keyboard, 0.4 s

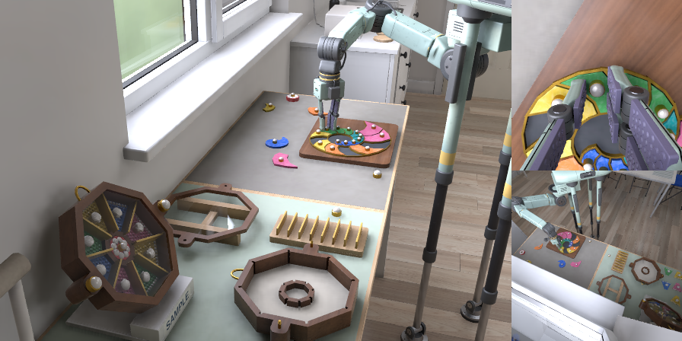R 229 711 1735, 0 100 0, 95 0 32, 19. Base. Camera 756, 0 45 89, 100 0 0

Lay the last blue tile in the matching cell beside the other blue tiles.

> a38 r30 s15 e3 z11
